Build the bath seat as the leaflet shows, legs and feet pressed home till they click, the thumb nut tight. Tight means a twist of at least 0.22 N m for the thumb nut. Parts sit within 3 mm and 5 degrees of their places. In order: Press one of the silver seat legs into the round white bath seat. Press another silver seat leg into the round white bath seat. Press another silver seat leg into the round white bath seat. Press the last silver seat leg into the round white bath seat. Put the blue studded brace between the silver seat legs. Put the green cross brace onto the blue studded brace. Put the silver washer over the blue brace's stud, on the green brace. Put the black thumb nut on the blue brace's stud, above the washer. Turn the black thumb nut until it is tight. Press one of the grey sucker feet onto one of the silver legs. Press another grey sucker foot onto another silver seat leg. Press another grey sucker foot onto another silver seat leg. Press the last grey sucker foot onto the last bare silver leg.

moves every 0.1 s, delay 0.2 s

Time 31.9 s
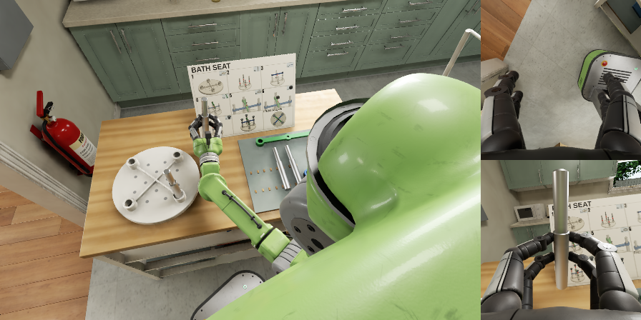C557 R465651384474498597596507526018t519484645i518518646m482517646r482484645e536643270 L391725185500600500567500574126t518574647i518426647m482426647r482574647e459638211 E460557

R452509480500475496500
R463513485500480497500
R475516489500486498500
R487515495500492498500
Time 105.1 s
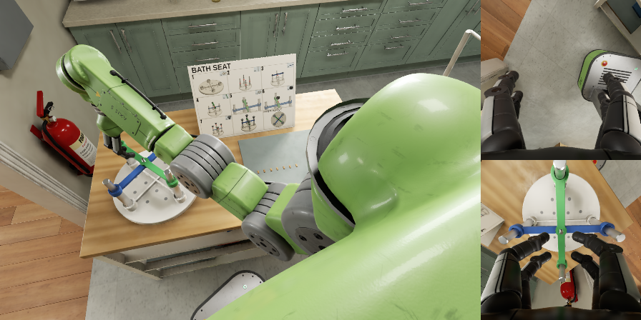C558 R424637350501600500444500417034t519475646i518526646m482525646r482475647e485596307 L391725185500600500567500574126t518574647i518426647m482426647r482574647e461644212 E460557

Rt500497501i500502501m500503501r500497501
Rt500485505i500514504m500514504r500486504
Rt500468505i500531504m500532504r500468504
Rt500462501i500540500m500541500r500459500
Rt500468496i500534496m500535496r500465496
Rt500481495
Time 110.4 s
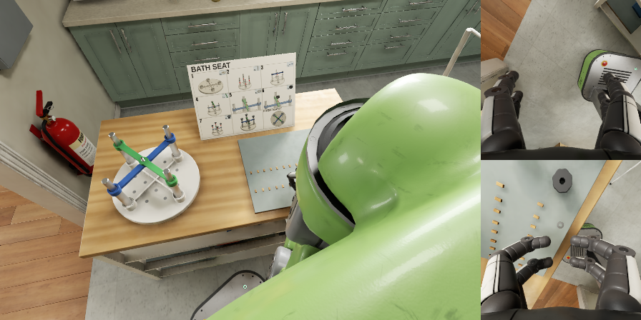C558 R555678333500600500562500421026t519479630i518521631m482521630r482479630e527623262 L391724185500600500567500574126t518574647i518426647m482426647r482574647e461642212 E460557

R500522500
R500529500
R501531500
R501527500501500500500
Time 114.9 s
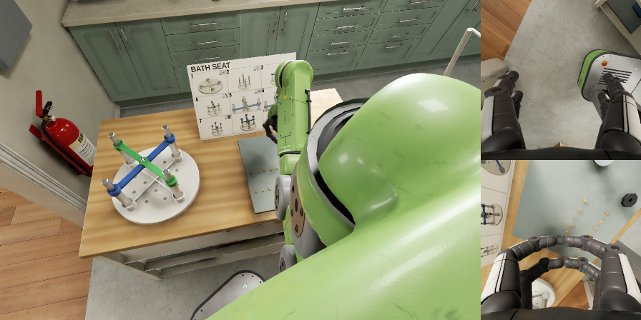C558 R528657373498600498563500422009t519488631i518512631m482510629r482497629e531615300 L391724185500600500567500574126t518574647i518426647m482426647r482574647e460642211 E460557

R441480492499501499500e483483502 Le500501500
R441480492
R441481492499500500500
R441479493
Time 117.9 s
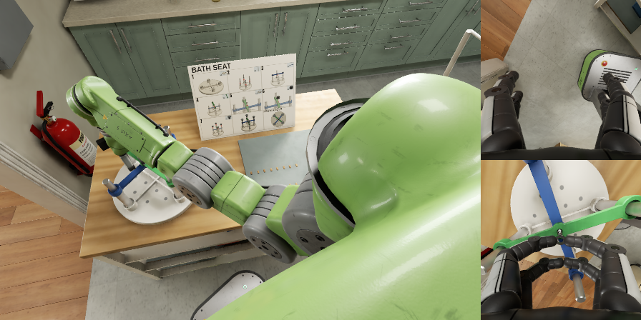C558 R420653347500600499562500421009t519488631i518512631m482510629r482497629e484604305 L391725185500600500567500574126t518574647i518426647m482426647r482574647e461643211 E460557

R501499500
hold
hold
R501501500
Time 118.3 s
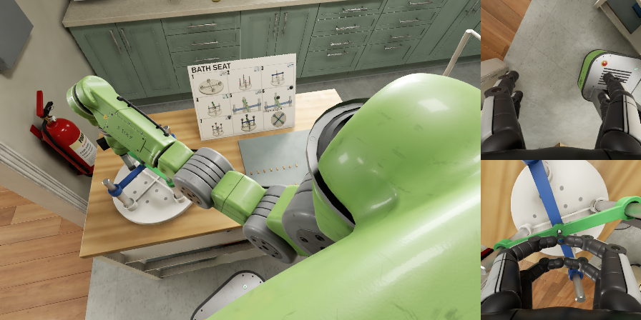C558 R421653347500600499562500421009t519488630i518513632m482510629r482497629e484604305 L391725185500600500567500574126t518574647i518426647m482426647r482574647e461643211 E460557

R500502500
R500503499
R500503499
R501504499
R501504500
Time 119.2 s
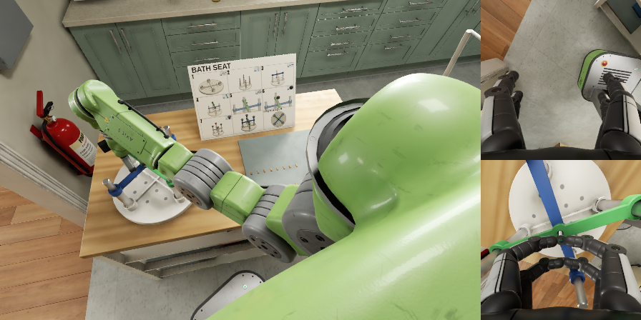C558 R420656347500600500562500421009t519488630i518513632m482510629r482497629e484606305 L391725185500600500567500574126t518574647i518426647m482426647r482574647e461643212 E460557

R502499500
hold
hold
hold
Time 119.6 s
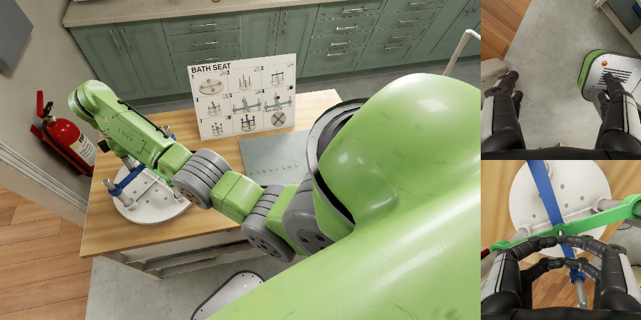C558 R420656347500600500562500421009t519488630i518513631m482510629r482497629e484606306 L391725185500600500567500574126t518574647i518426647m482426647r482574647e461643212 E460557

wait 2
R501499500
R502498500
R502497500
R503496501
hold
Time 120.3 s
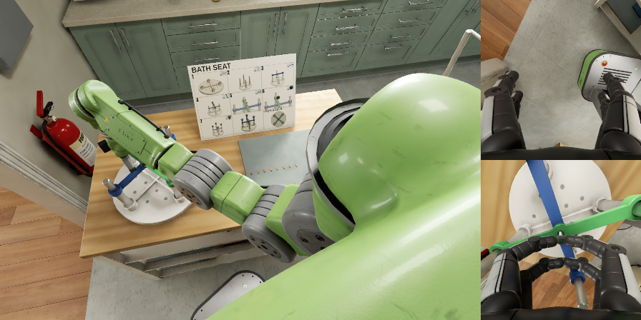C558 R420656347500600499562500421009t519488631i518513631m482510629r482497629e484606305 L391725185500600500567500574126t518574647i518426647m482426647r482574647e461643211 E460557

R503498501
hold
hold
hold
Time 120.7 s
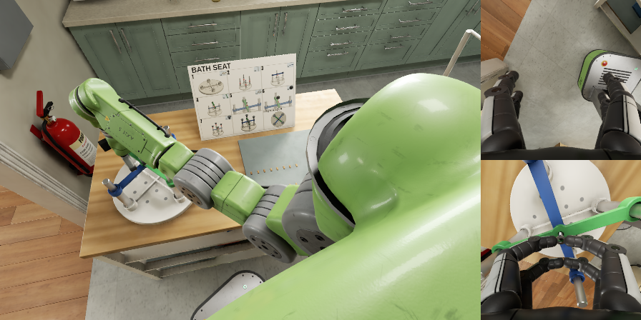C558 R421655348500600500562500421009t519488631i518513631m482510629r482497629e484605306 L391725185500600500567500574126t518574647i518426647m482426647r482574647e461643211 E460557

hold
R502499500
R502500500
R502502500
R501504500t500503498i501492495
R501504500
R501504500
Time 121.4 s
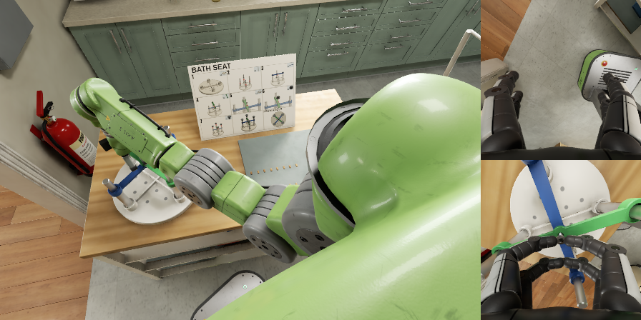C558 R421655348500600499562500421009t519488631i518513631m482510629r482497629e484606306 L391725185500600500567500574126t518574647i518426647m482426647r482574647e461643211 E460557

R501505500
R501499500
hold
Rt500505498i501494498
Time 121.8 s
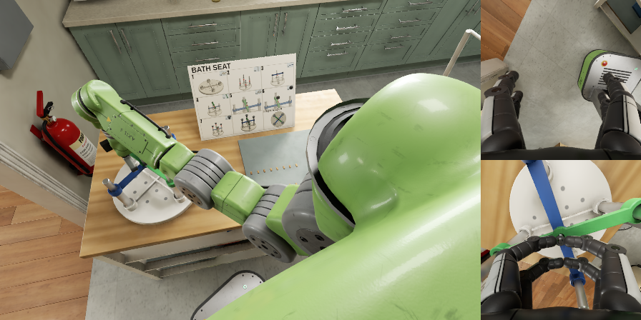C558 R421656348500600500562500421009t519487630i518512630m482510629r482497629e484606306 L391725185500600500567500574126t518574647i518426647m482426647r482574647e461643212 E460557

hold
R502499499i501495499
hold
hold
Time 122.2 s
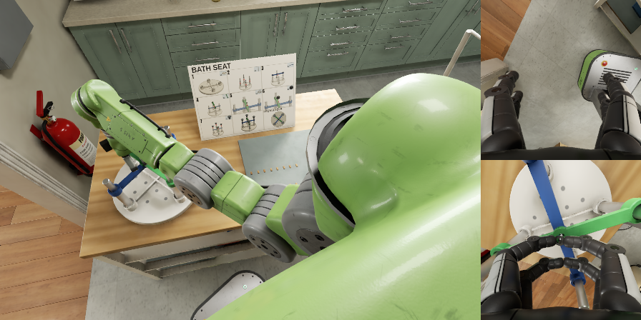C558 R421656348500600499562500421008t519487632i518511629m482510629r482497629e484606306 L391725185500600500567500574126t518574647i518426647m482426647r482574647e461643211 E460557

hold
R502500499
R502500498
hold
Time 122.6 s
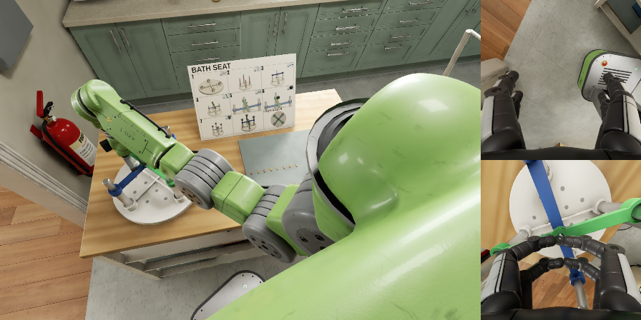C558 R421656348500600500562500421008t519487632i518511630m482510629r482497629e484606306 L391725185500600500567500574126t518574647i518426647m482426647r482574647e461643212 E460557

Rt499506496i501496499
hold
hold
R501499499501500501500
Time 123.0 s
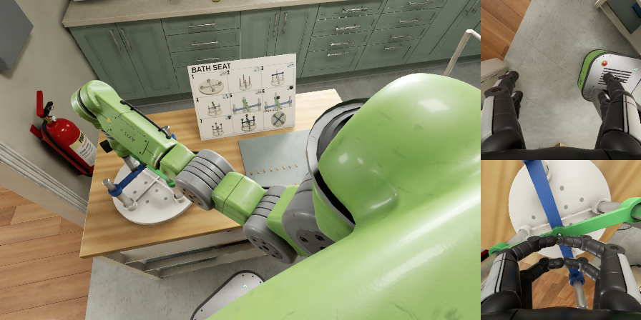C558 R421656347500600500562500421008t519487632i518511630m482510629r482497629e485606305 L391725185500600500567500574126t518574647i518426647m482426647r482574647e461643211 E460557

R502499499503500502500
R502500499504500503500
R502500499504500504500
R502501499504500503500
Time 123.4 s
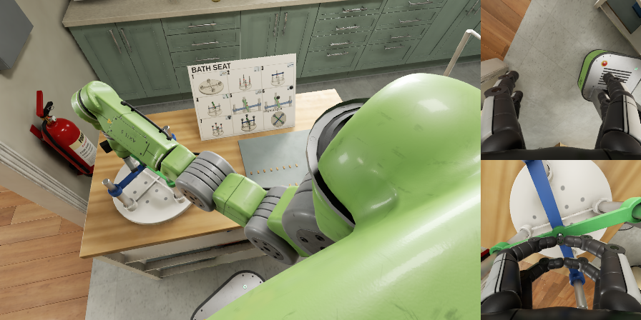C558 R421656347499600501562502421008t518488631i518512631m482510629r482497629e485607304 L391725185500600500567500574126t518574647i518426647m482426647r482574647e461643211 E460557

R501502500
R501503500500500500500
R501503500498500499500
R501503500498500498500
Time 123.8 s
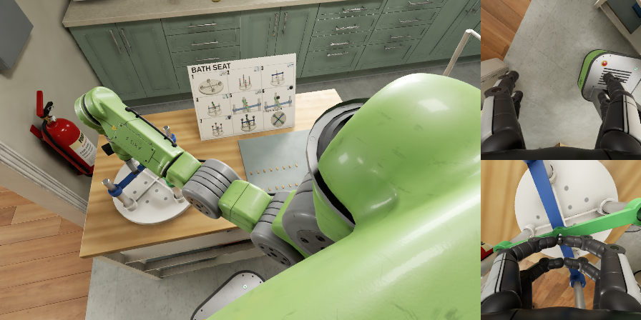C558 R421657347495600506562508422008t518488631i518512631m482510629r482497629e487610302 L391725185500600500567500574126t518574647i518426647m482426647r482574647e461643212 E460557

R501503500497500498500
R501504499497500498500
R501503500497500498500
R502502500498500498500
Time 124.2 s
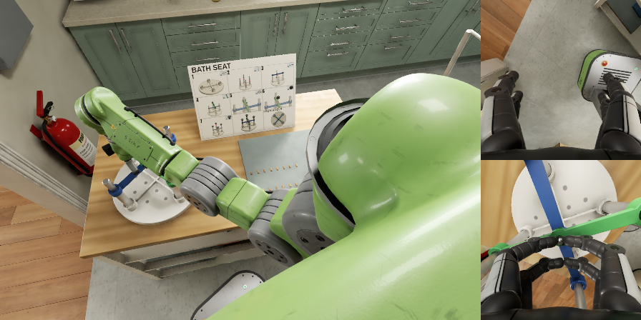C558 R421659347498600503562503421008t518488631i518512631m482510629r482497629e486609304 L391725185500600500567500574126t518574647i518426647m482426647r482574647e461643211 E460557

R502501499
hold
hold
Rt500504498i500495498
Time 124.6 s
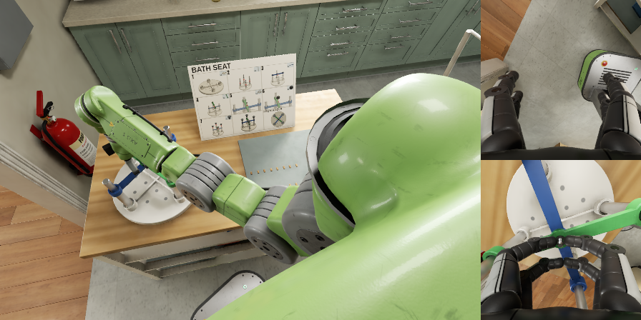C558 R421659347500600500562500421009t518488631i518512631m482510629r482497629e485608305 L391725185500600500567500574126t518574647i518426647m482426647r482574647e461643211 E460557

Rt500501499i500498499m500499500r500501500
Rt500499500i500501500m500501500r500499500
Rt500499500i500502500m500502500r500498500
Rt500498500i500503500m500502500r500498500
Rt500497500i500504500m500503500r500497500
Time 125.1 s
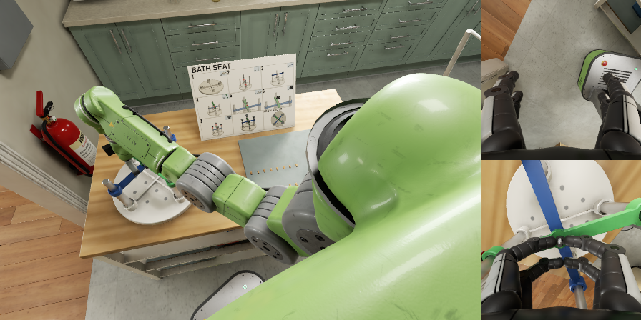C558 R421659347500600500562500421009t518487631i518512631m482511629r482496629e485608305 L391725185500600500567500574126t518574647i518426647m482426647r482574647e461643211 E460557

Rt500493500i500507500m500506500r500492500
Rt500490500i500510500m500508501r500486501
Ri500509500m500506501
Rt501494500i500507500r500492501
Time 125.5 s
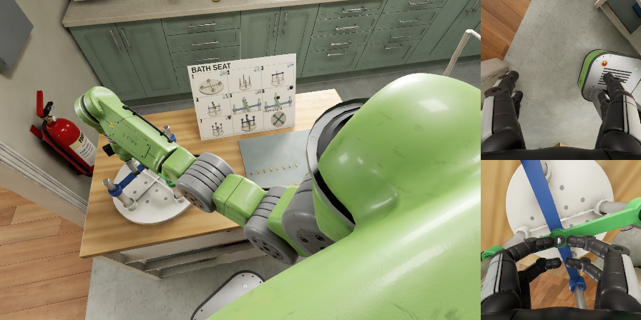C558 R421660347500600500562500421019t518482631i518517631m482516629r482491629e485608305 L391725185500600500567500574126t518574647i518426647m482426647r482574647e461643212 E460557

Rr500496501
Rt501500500i500502500
R501499500t500504500
hold
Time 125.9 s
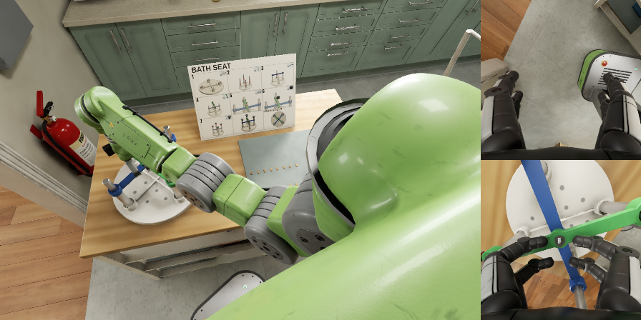C558 R421660347500600500562500421034t519475630i518525630m482520630r482480630e485608305 L391725185500600500567500574126t518574647i518426647m482426647r482574647e461643211 E460557

Ri500499500m500499500r500501500
Rt500503499i500495499m500496499r500505498
Rt500501500i500498500m500501501r500499500
Rm500500501r500499500
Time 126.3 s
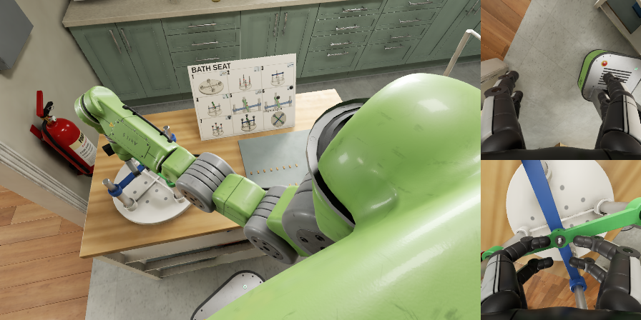C558 R421660347500600500562500421030t519479630i518525630m482520630r482480631e485608305 L391725185500600500567500574126t518574647i518426647m482426647r482574647e461643211 E460557

R501494500i500498501m500502501r500497501
R501487500
R502475500i500498500m500501500
R502465499
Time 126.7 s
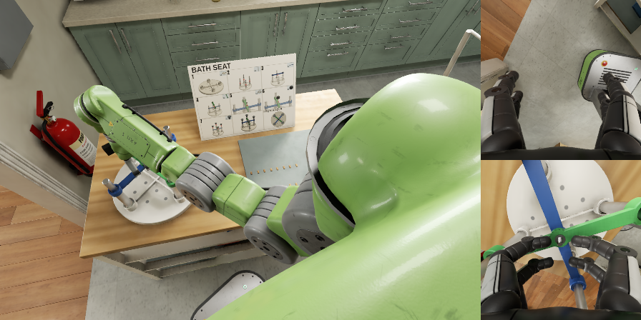C558 R421657347500600500562501421026t519480630i518521631m482520631r482480630e485607305 L391725185500600500567500574126t518574647i518426647m482426647r482574647e461643211 E460557

R502459500
R501461500
R501470500
R501481500
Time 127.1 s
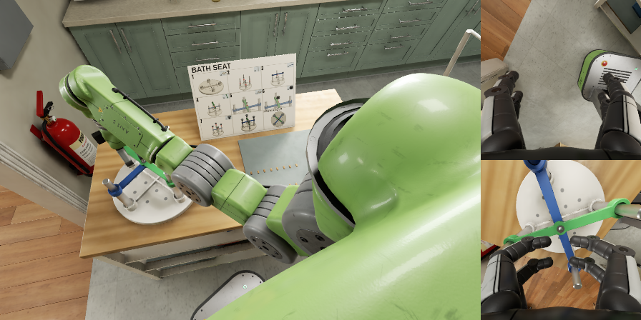C558 R421642347499600501562501421025t519480630i518520631m482520631r482480631e484599306 L391725185500600500567500574126t518574647i518426647m482426647r482574647e461643212 E460557

R502491500
hold
hold
hold
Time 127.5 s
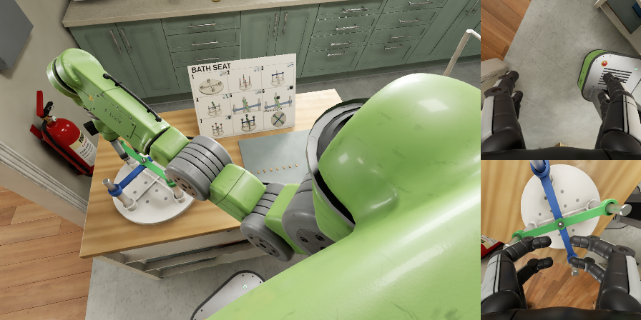C558 R421637347500600500562500421025t519480630i518520631m482520631r482480631e483596306 L391725185500600500567500574126t518574647i518426647m482426647r482574647e461643211 E460557

Rt500498502i500502502m500502502r500498502
Rt500489510i500513511m500513511r500487511
Rt500468517i500533517m500533517r500467517
Rt500456514i500541514m500541514r500459514
Rt500464505i500535505m500535505r500465505
Rt500481500
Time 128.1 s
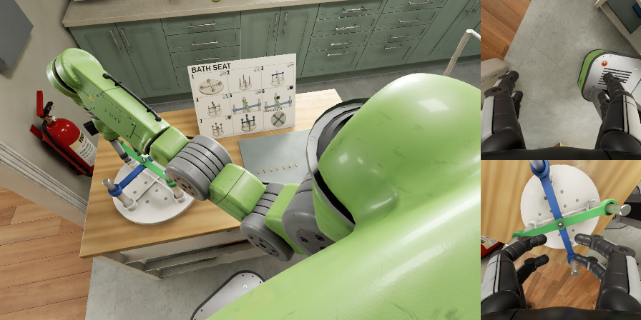C558 R421637347500600500562500421052t519466642i518534642m482534642r482466642e483595306 L391725185500600500567500574126t518574647i518426647m482426647r482574647e461643211 E460557

Rt500490498i500510498m500510498r500490498
Rt500496499i500507499m500507499r500493499
Rm500505499
Rt500499500
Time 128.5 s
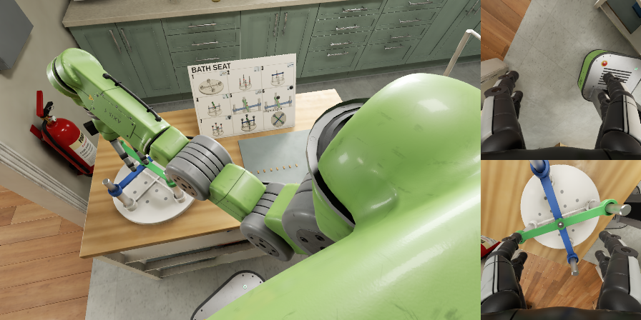C558 R421637347500600500562500421124t519429647i518569647m482569648r482431647e483595306 L391725185500600500567500574126t518574647i518426647m482426647r482574647e461643211 E460557

Rt500498500
R504499501t500508500i500494500m500495500r500506500
R510499503t500512500i500488500m500489500r500511500
R521498508t500511500i500489500m500488500r500511500
R535497513500499501500t500508499i500489499m500489499r500510499
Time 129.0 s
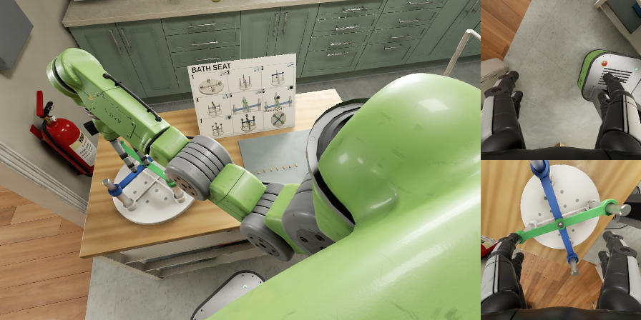C558 R422637348500600500562500421123t519431647i518570647m482570647r482430647e484596306 L391725185500600500567500574126t518574647i518426647m482426647r482574647e461643211 E460557

R547497517t500506500i500489500m500489500r500511500
R556499519t500505500i500489500m500489500r500511500e535497498 Le500501500
R560503518t500505500i500488500m500488500r500512500
R561508515t500506500i500489500m500488500r500511500
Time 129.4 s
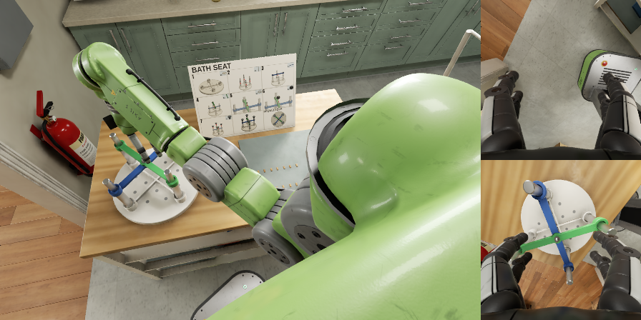C558 R434636352498600501562501422099t519442647i518557647m482557647r482442647e492597306 L391725185500600500567500574126t518574647i518426647m482426647r482574647e461643211 E460557

R560514511t500507500i500489500m500488500r500511500e533517491 Le500499500
R560519508500501499500t500508500i500488500m500488500r500512500e531524489 Le500498500
R561522505500502499500t500509500i500488500m500488500r500512500e530526487 Le500498500
R561523504499502499500t500509500i500488500m500488500r500512500e528522485
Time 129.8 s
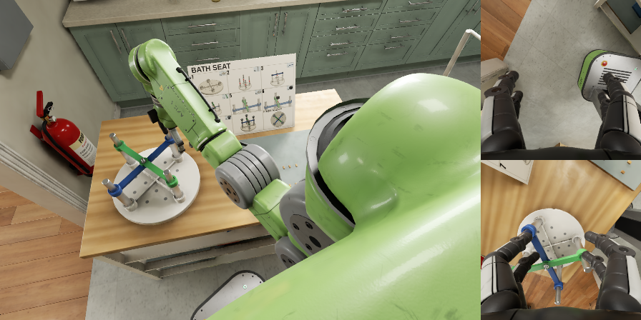C558 R458639359498600501562502422078t519449647i518543647m482543647r482456647e507600303 L391725185500600500567500574126t518574647i518426647m482426647r482574647e461643211 E460557

R561524505499502499500t500509500i500495500m500495500r500506500e526519486 Le500501500
R561524505500502499500t500511500i500495500m500495500r500505500
R561523505500502499500t500512500i500496500m500497500r500504500
R561523504500502499500t500501499i500496499m500496499r500504499
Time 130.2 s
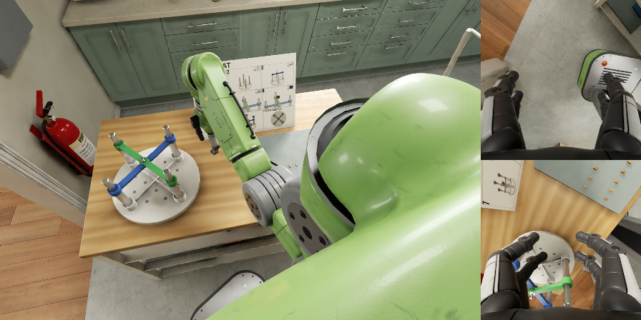C558 R486649362498600500560502420053t519462647i518531647m482530647r482469647e522611295 L391724185500600500567500574126t518574647i518426647m482426647r482574647e461642211 E460557

R561523504500502499500t500504499i500490498m500490498r500511498
R560523504t500501500i500499500m500499500r500501500
R560522501500501498500t500506499i500496499m500497499r500504499
R560520497t500501500i500504501m500504501r500496501
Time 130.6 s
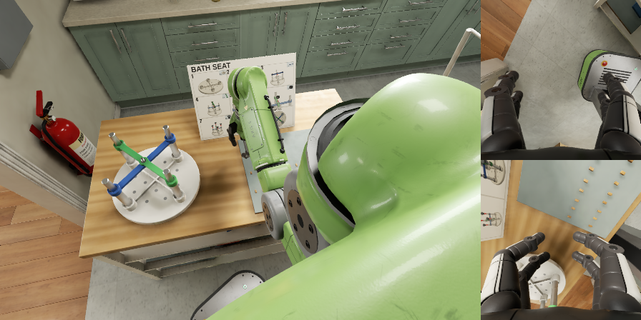C558 R511659364498600500558502418038t519469646i518523646m482523646r482477646e529615290 L391724185500600500567500574126t518574647i518426647m482426647r482574647e461642212 E460557

R560517491t500502501
R560515484500499499500t500501501i500503501
R560514479500498499500
R559512477500497499500
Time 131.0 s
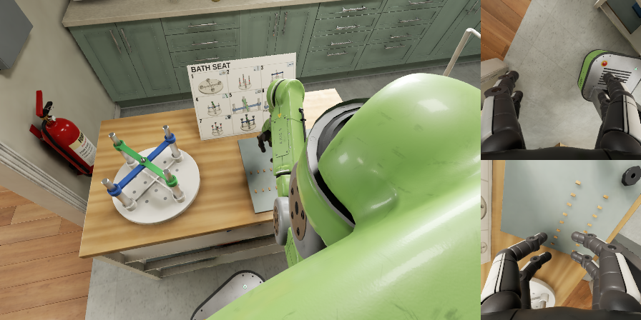C558 R535666362498600500557501418038t519472647i518526647m482526646r482474647e533618285 L391724185500600500567500574126t518574647i518426647m482426647r482574647e461642211 E460557

R558512477
R557513478500498499500
R551514481500498498500
R541514485500498498500
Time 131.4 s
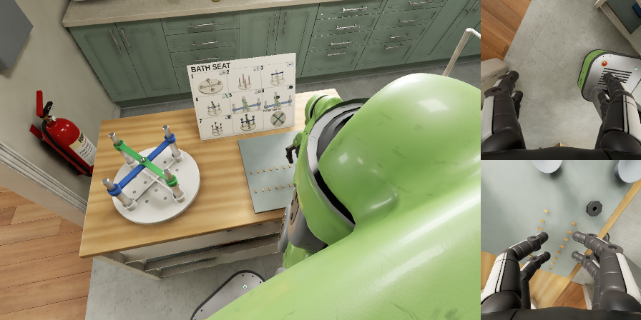C558 R556671354498600500560501420037t519473647i518526647m482526647r482474647e534618282 L391724185500600500567500574126t518574647i518426647m482426647r482574647e460642212 E460557

R528514489499498499500
R515511493
R506507498
R502503499
